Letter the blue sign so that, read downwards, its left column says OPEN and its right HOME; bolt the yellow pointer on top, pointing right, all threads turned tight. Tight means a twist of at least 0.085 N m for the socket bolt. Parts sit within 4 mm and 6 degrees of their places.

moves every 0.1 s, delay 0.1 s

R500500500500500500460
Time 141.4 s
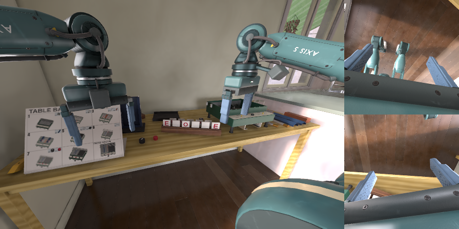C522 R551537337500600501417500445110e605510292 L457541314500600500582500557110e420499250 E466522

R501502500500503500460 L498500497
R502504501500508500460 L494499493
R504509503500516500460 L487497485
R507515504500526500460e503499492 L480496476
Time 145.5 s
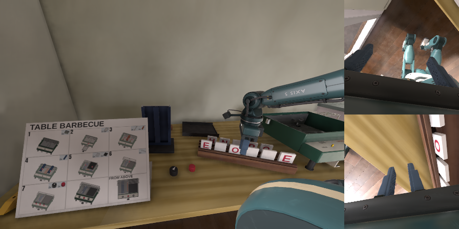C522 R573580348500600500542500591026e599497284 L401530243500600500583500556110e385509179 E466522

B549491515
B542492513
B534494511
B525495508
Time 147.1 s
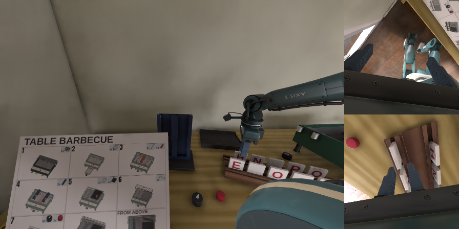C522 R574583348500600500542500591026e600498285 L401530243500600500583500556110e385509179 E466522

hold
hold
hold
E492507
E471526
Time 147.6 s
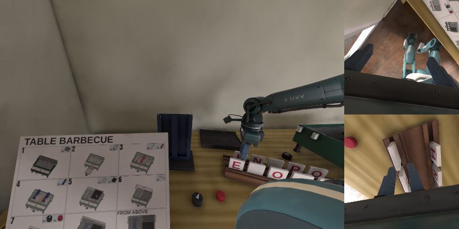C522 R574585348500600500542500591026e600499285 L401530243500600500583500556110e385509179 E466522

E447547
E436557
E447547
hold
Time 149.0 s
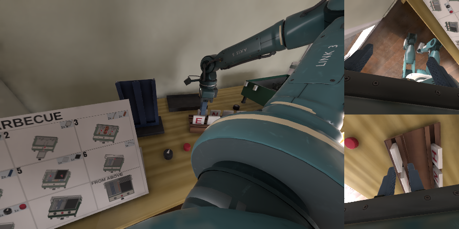C536 R535580364500600500512500599026e579493313 L400524216500600500564500577110e403503150 E450536

R494519497500497500500
R498514499
R500508499
hold
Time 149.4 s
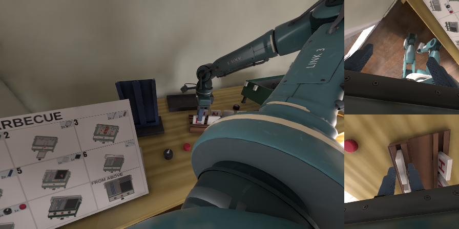C536 R533587363500600500507500600026e578495317 L400524216500600500564500577110e403503150 E450536

R500500500
R500500500500500500474
hold
hold
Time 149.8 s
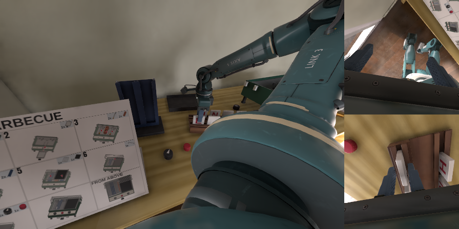C536 R533588363500600500507500600021e578495317 L400524216500600500564500577110e403503150 E450536

hold
R500500500
hold
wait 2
R500493500
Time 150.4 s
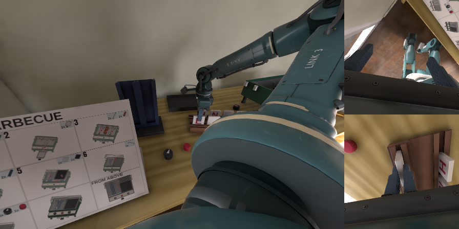C536 R533588363500600500507500600009e578495317 L400524216500600500564500577110e403503150 E450536

R500486500
R500477500
R500471500
R496472497
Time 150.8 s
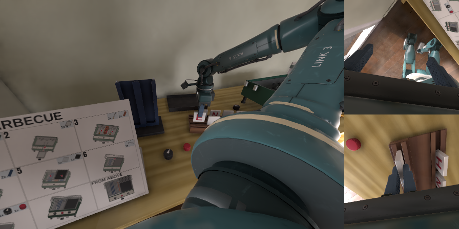C536 R533581363500600500507500600009e578494314 L400524216500600500564500577110e403503150 E450536

R491476492500498500500e503497492
R481473488500496500500e504501496
R472467487500496500500e502504503
R466464489500496500500e496504510
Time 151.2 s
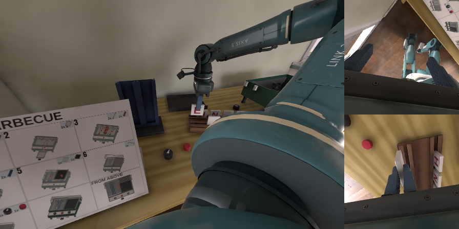C536 R527568359500600500503500600009e580492311 L400524216500600500564500577110e403503150 E450536

R463463492499495500500e487497511
R462463496499495500500e478489510
R461464498500495500500e476490513
R460465501500495501500e475494517
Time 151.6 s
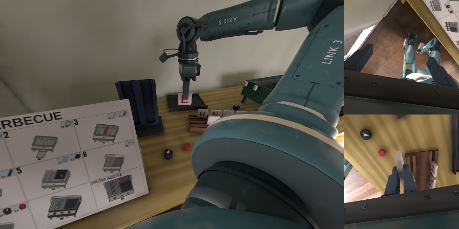C536 R511552356501600500496500600009e574490315 L400524216500600500564500577110e403503150 E450536

R460465504500495501500e472497519
R459466507500495501500e467497519
R459467509500495500500e462494515
R458469513500494500500e457494514
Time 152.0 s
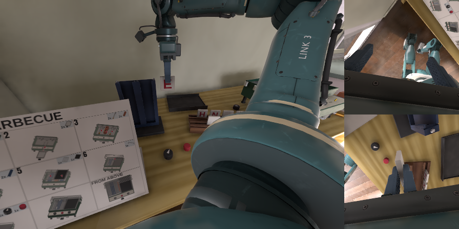C536 R493537357500600500488500599009e561488322 L400524216500600500563500577110e403503150 E450536

R458473516501494501500e455497513
R463482519501496501500e459503514
R470491521500497500500e463506512
R482501517500497500500e476505508
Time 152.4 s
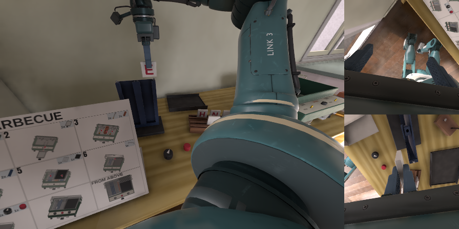C536 R475527364500600500481500598009e542487328 L400524216500600500564500577110e403503150 E450536

R491506510
R498505505
R500502502
hold
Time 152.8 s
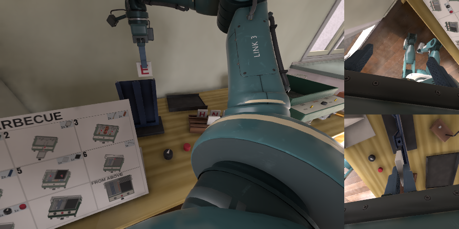C536 R471528368500600500478500598009e535489331 L400524216500600500564500577110e403503150 E450536

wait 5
R500501500
R500503500
R499504501500499500500
R499504501
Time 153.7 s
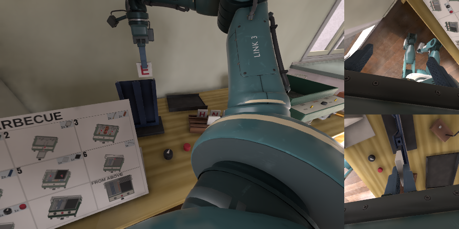C536 R472529368500600500478500598009e535489331 L400524216500600500564500577110e403503150 E450536

R499505501
R499505501
R499505501
R499505501
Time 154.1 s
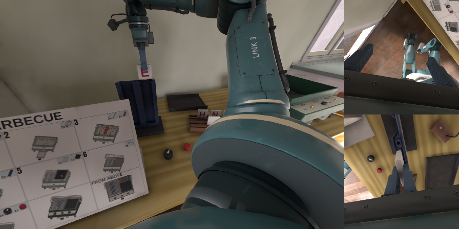C536 R471531369500600500478500597009e535489331 L400524216500600500564500577110e403503150 E450536

R499505500
R500505500e503505504
R500505500e504507506
R500505500e503506505
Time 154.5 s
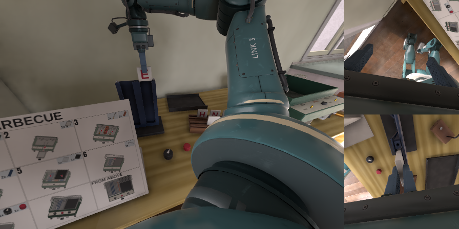C536 R471533369500600500478500597009e536490333 L400524216500600500564500577110e403503150 E450536

R500505500e503505504
R500505500e502503502
R500505500
R500505500
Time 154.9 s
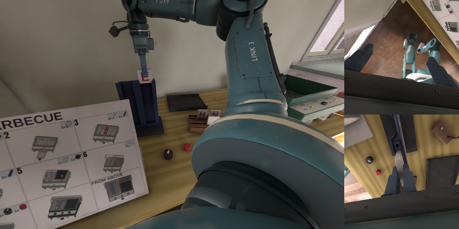C536 R471536369500600500478500597009e537493334 L400524216500600500564500577110e403503150 E450536

R500505500
R500505500
R500505500
R500505500
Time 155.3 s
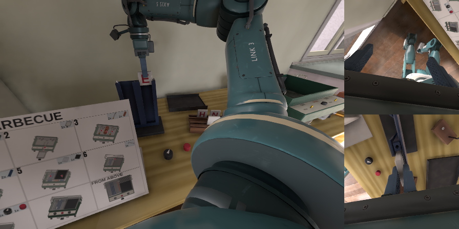C536 R471538369500600500478500597009e537493335 L400524216500600500564500577110e403503150 E450536

R500505500
R500505500
R500505500
R500506500
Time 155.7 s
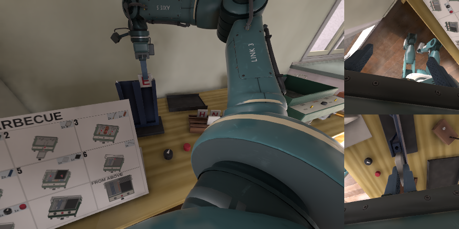C536 R471540369500600500478500597009e537494335 L400524216500600500564500577110e403503150 E450536

R500506499
R500505500
R500500500500500500500
hold
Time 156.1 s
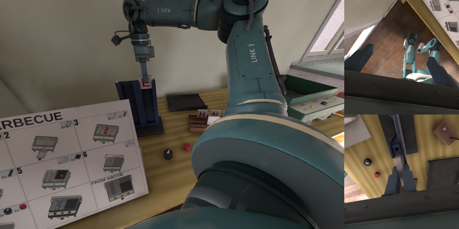C536 R471542369500600500478499597009e538494336 L400524216500600500564500577110e403503150 E450536

hold
hold
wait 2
R500500500500500500517
R501500500
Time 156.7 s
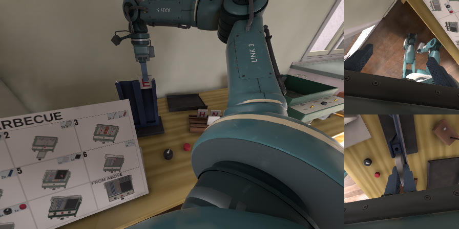C536 R471542369500600500478500597009e538494335 L400524216500600500564500577110e403503150 E450536

hold
hold
hold
R500496500
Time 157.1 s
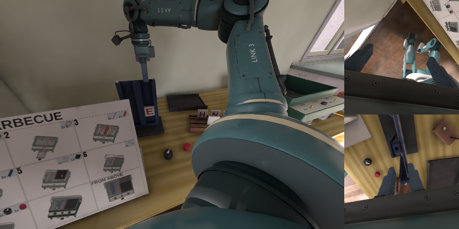C536 R471542369500600500478500597026e538494335 L400524216500600500564500577110e403503150 E450536

R500490500
R502482500
R507476501500501500500
R517480503500503500500
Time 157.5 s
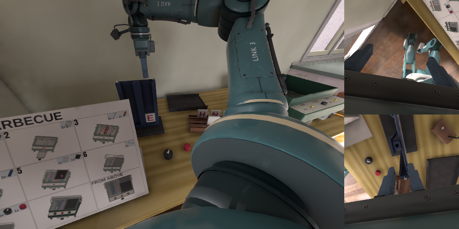C536 R472536369500600500478500597026e538493334 L400524216500600500564500577110e403503150 E450536

R527492505500504500500
R537505507500504500500
R543514507499504500500
R546520507499505500500
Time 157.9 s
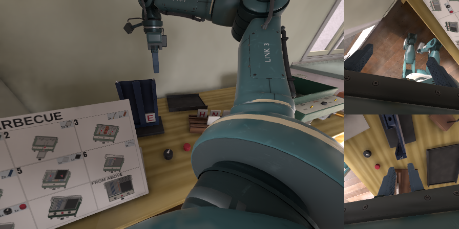C536 R485534371500600500483500599026e546493333 L400524216500600500564500577110e403503150 E450536

R545524508500505499500
R544526508500504499500
R543527507500505500500e537535502
R542527507500505500500e534538501
